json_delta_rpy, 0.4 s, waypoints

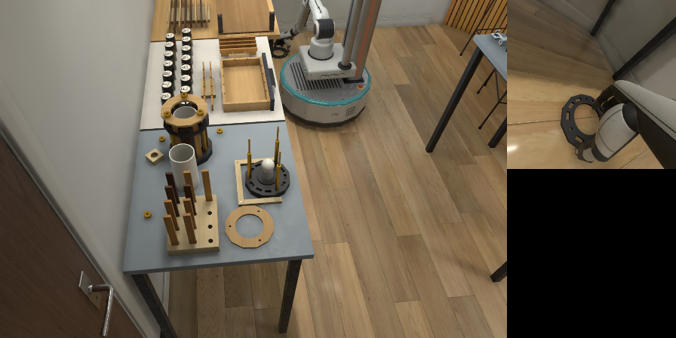R 183 -646 38, 2 -2 -100, 79 -61 3, 62, tips 21 11 177, 21 126 178, 8 62 106, -14 57 94, -31 55 85. Base. Camera 793 2170 1950, -8 -63 -77, -99 13 0

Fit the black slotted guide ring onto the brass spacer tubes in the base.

{"arm": {"position": {"x": -14.8, "y": 9.9, "z": -10.2}, "rotation": {"roll": 0.0, "pitch": -0.1, "yaw": -0.9}, "grip": 0.28, "thumb": {"thumb_x": 0.1, "thumb_y": 16.8, "thumb_z": -13.4}, "index": {"index_x": 0.0, "index_y": -20.0, "index_z": -11.9}, "middle": {"middle_x": 0.3, "middle_y": -0.8, "middle_z": 0.8}, "ring": {"ring_x": -0.2, "ring_y": -0.9, "ring_z": 1.0}, "little": {"little_x": 0.4, "little_y": 0.0, "little_z": -0.2}}, "base": {"forward": -0.1, "left": 0.3, "turn_left": 0.0}}
